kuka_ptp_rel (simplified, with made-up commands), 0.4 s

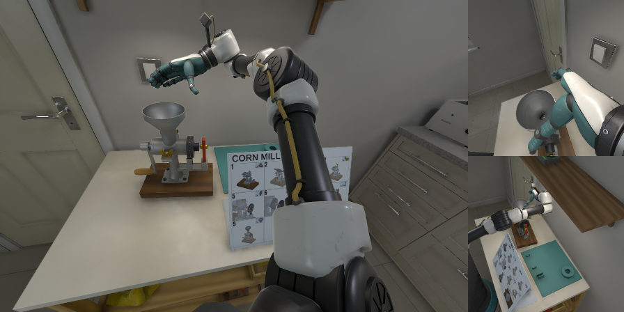R joints -40 136 45 29 85 143, 572 -378 373, -21 72 -67, 96 27 0, 96, tips 15 -35 107, 21 128 109, 4 129 110, -12 129 106, -30 121 88. Torso joints 260. Base. Head -52 34. Camera 101 -75 549, 45 -65 -62, -78 -62 8

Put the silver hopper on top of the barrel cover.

END
